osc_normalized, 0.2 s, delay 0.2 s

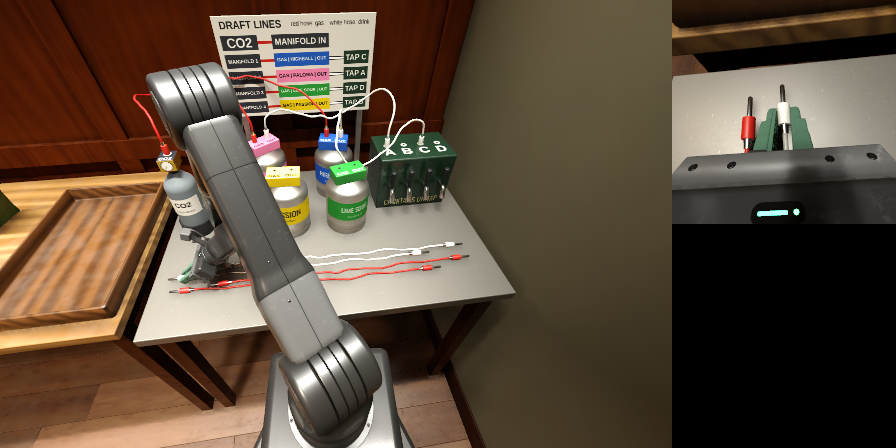R 402 399 15, -7 76 -64, 100 9 0, 14. Base. Head -2 45. Camera -87 -2 697, 71 -3 -71, -4 -100 0

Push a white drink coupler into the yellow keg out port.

[0.004, -0.020, 0.188, 0.000, 0.000, 0.000, 1.00, 0.000, 0.000, 0.000, 0.000, 0.000]
